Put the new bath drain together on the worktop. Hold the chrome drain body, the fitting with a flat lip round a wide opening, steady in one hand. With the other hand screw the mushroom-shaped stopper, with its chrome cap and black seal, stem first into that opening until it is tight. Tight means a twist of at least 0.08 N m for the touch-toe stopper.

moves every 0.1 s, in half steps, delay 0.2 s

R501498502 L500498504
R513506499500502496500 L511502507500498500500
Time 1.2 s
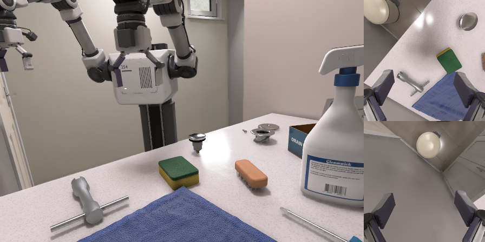C515 R356499442500600500598500479096e372423517 L471513387500600500598500479096e488446464

R533516496501506490500 L529508512500494500500
R560528490504512483500 L553514521500490500500
R585538484506518475500 L576520527500486500500
R599544480507522470500 L591526532500484500500
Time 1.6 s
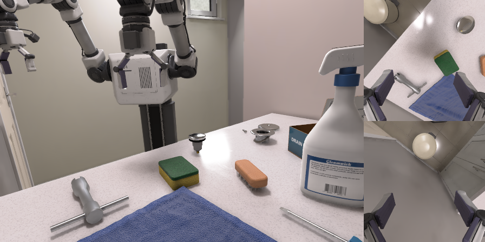C515 R360501441505600501597495476096e373424516 L475514389500600500598500482096e489445465

R599544480506522468500 L595528534500482500500
R596542480506522468500 L596526536499482498500
R591540480506522468500 L596526536499482498500
R589538479507522467500 L595526537501482497500
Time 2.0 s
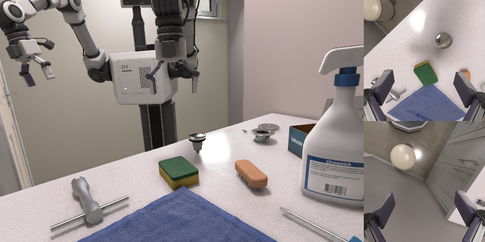C515 R381511436526597503589477460096e380428508 L495521395499600500600501494096e504439469

R585536477509522469500 L596526536501480497500
R582536476509524469500 L595526534501480497500
R579534476510524468500 L595526534501482497500
R575530476510524468500 L596526536501482497500
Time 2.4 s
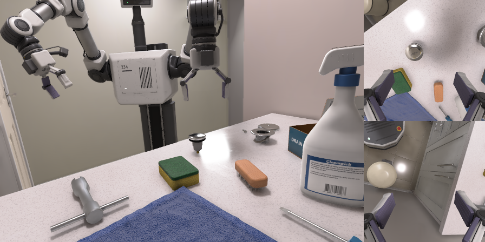C515 R403521429550587502572461443096e387437498 L518528403499600500600501510096e528439474

R569530475510522470500 L595526537501482497500
R564528474510522470500 L596526536501482497500
R559528474511524469500 L596526536501480497500
R556528472511524469500 L595526537501480497500
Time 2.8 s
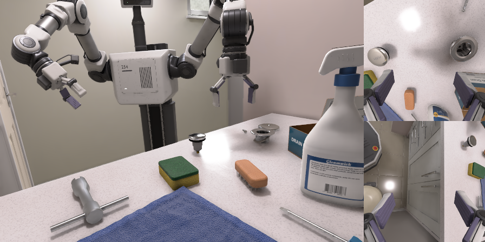C515 R418527423567574499552452429096e391445490 L539534410499600499597501523096e550445481

R550526471512524471500 L590524533501482497500
R538520474510520475500 L575520528501486497500
R523516481508516479500 L553514521502490496500
R511508491505510485500 L530506514502494496500
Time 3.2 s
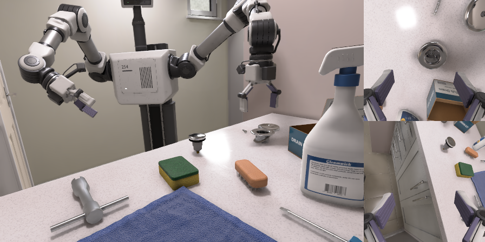C515 R429533416580559493529451418096e393454484 L558540416499600499594502535096e568455490

R502502496 L510500508501496497500
L500496504
hold
hold
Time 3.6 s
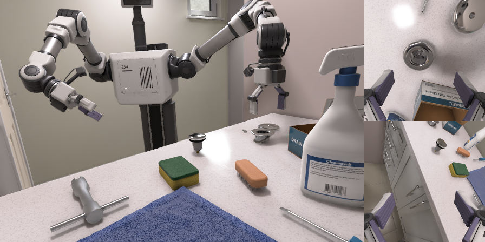C515 R431535415584554491522452415096e392457482 L562541417500600500593500538096e571458491

hold
R498498504
R497496507 L499494506
hold
hold
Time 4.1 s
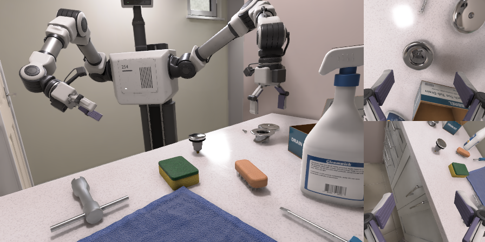C515 R431535415584554491522451415096e392456482 L562541417500600500593500538096e571458491

hold
L497500502
L487506501
L479516501
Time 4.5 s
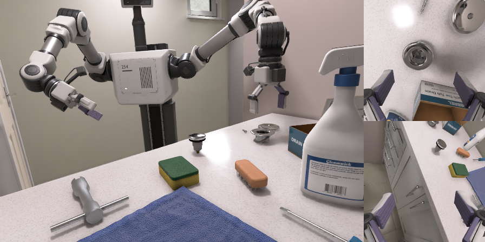C515 R431534415584554491522451416096e392456482 L562541418500600500593500538096e571458491

L479536501
L487552501
L494556502
L498550504
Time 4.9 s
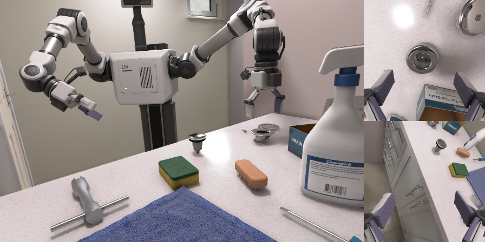C515 R431534415584554491522451416096e392456483 L559547417500600500593500538096e569459487

L499538506
L498526504
L498512504500500500500
hold
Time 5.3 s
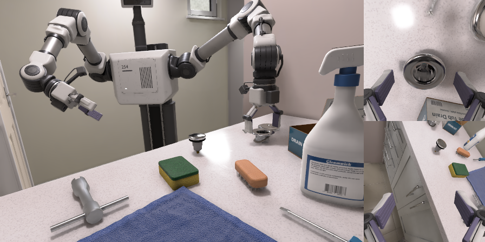C515 R431534415584554491522451416096e392456483 L558557417500600500593500538096e569462484

hold
L499496503500500500463
hold
hold
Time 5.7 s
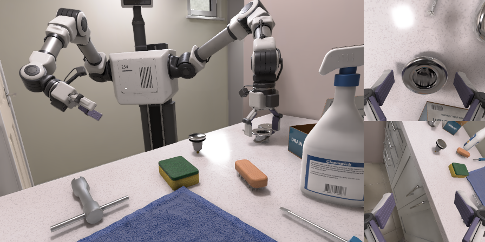C515 R431534415584554491522451416096e392456483 L558558417500600500593500538096e569462484

hold
hold
hold
hold
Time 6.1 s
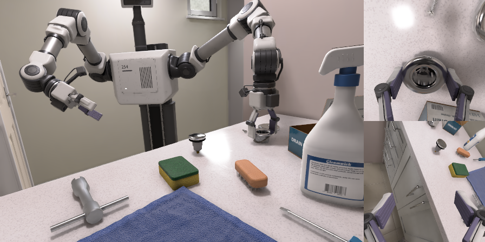C515 R431534415584554491522451416096e392456483 L558558417500600501593500538070e569462484

hold
R504504495504504495500 L498478504
R509510485507510489500 L498456504
R513516475509516480500 L498428504
R513522468513520475500 L495410503500498500500
R514524465513524473500 L477406498500492500500
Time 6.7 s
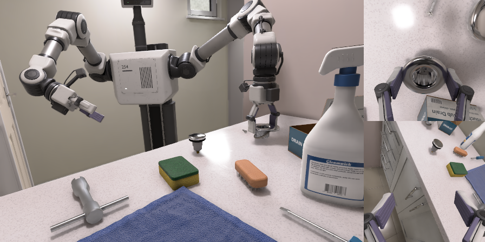C515 R433537412587548488513454412096e392461480 L558550417500600500593500538070e569459487

R511526465513524473500 L455416488500486500500
R509528466515524472500 L428446479500482500500
R505528466515522472500 L406478472500480500500
R503530467515522472500 L396496466500480500500
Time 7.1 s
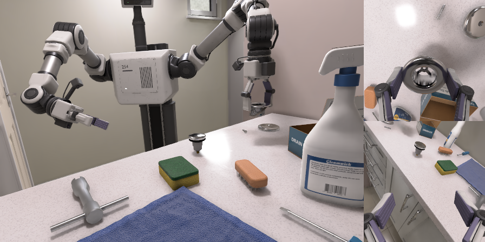C515 R436542404592534479493462408096e390469476 L552534415500600500590500545070e564451489

R501530468515524472500 L394498468498482501500
R498530471515524472500 L395498469497482502500
R495530473513522473500 L396498471498482504500
R491532475513522473500 L396500471499482503500
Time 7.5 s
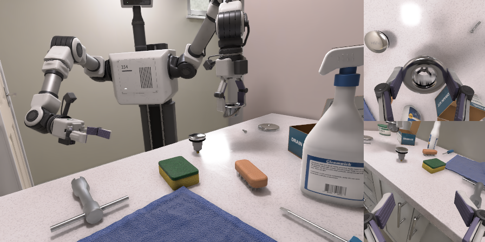C515 R436549396592515465469479407096e388484471 L527533407501600500581499558070e537441476

R489534476514522474500 L397502468499480503500
R488530481512520478500 L397504468499480503500
R491520489509514485500 L395506469497482502500
R494510499505508492500 L395510469497482502500
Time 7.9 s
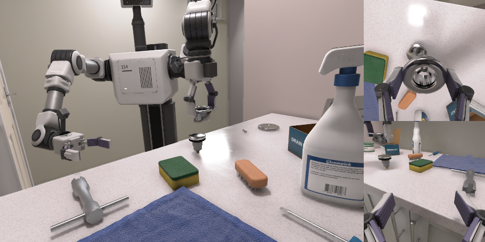C515 R435557390588503452453496412096e387496469 L505534400501600501572499570070e515440469

L398512470499482503500
R499498503 L397514468499480503500
L397516468498482501500
L397516468498486501500
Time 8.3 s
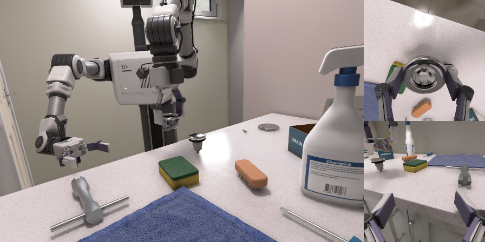C515 R434558389586501449449500414096e387497469 L483536393501600501561499579070e495446463

L397516468498490501500
L398516470
L401522470
L421544477
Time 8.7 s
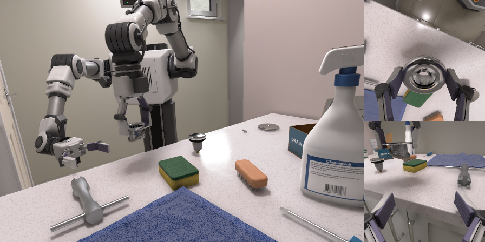C515 R434558389586501449449500414096e387497469 L460540386501600500555499583070e479458458

L443566484
L471566492
L492554498
L501538502
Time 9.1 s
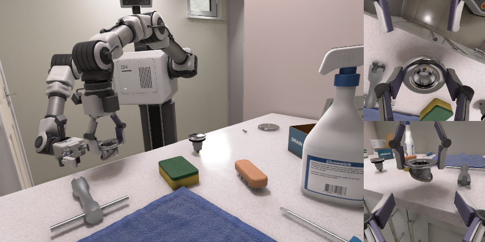C515 R434558389586501449449500414096e387497469 L447552382501600500555499583070e471472454

L502524503498500501500
L500512504
L500502504
hold
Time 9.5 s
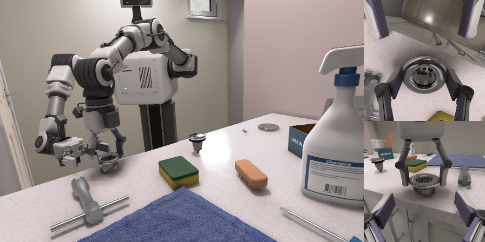C515 R434558389586501449449499414096e387497469 L447558382500600500555500583070e471475453

hold
hold
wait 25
L500500504500500500516
hold
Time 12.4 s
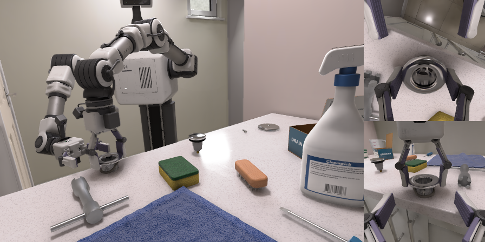C515 R434558389586501449449499414096e387497469 L447558382500600500555500583070e471475453

L499498503
hold
L500494504
L500478504
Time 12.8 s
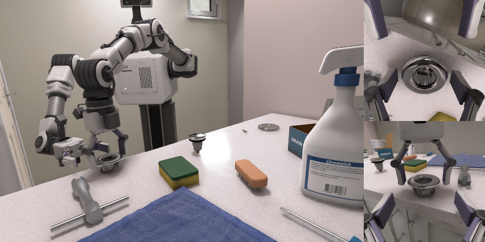C515 R434558389586501449449500414096e387497469 L447558382500600500555500583086e471476453

L502456503
L511432507500494500500
L525420513500488500500
L555436524500482500500
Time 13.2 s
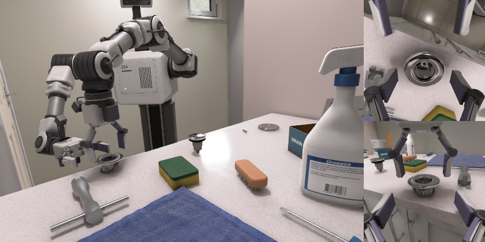C515 R434558389586501449449500414096e387497469 L448550382500600500554500584086e472470454

L581460531500476500500
L596482536500474500500
L599494537500476500500
L599500537502476499500
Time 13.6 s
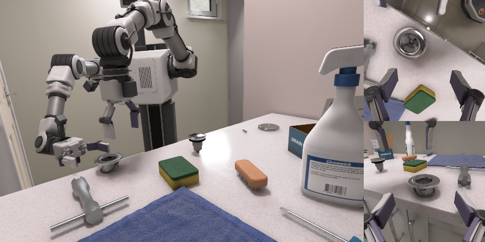C515 R434558390586501450450499414096e387497469 L464540387500600499539501592086e481455459

L599500537502476499500
L599498537502476499500
L596498536502476499500
L593498535501476497500
